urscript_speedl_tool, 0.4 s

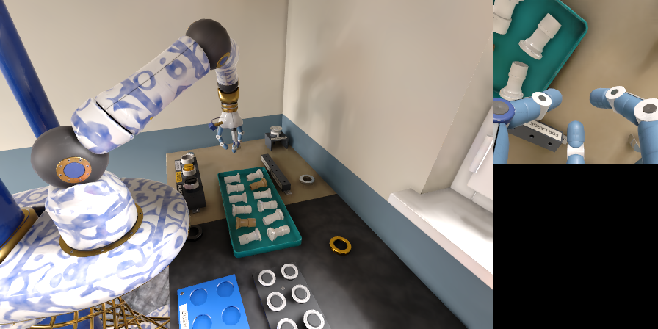R -68 451 864, 0 100 0, -31 0 95, 32, tips 0 -24 146, 21 12 146, -21 12 146. Base. Camera 1354, -1 53 85, 100 3 0

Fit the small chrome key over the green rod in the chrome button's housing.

speedl(in_tool([0.000, 0.000, 0.000, 0.00, 0.00, 0.00]), a=5)
rq_move(197)
set_thumb([0.000, 0.000, 0.000])
set_index([0.000, 0.000, 0.000])
set_middle([0.000, 0.000, 0.000])
set_base([0.000, 0.023, 0.000])
